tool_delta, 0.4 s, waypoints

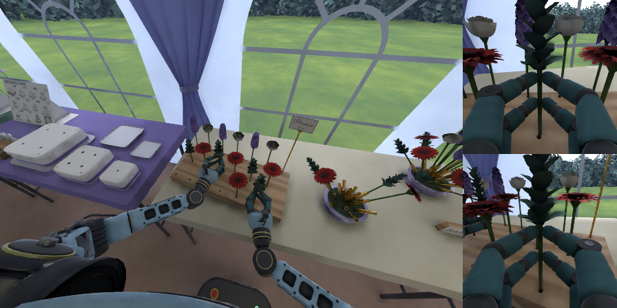R 100 548 303, 1 2 100, 100 3 -1, 2, tips 19 -8 131, 19 10 131, -19 10 131, -19 -9 131. L -60 548 485, 38 3 92, 92 3 -38, 2, tips 19 9 131, 19 -10 131, -19 -9 131, -19 9 131. Base. Camera 681, 0 72 69, 100 0 0

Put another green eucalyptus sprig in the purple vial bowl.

R560584475489507546498t500503499i500495498m500496498r500505498 L542548372501493492499t500497498i500505498m500506497r500494498 B500500500
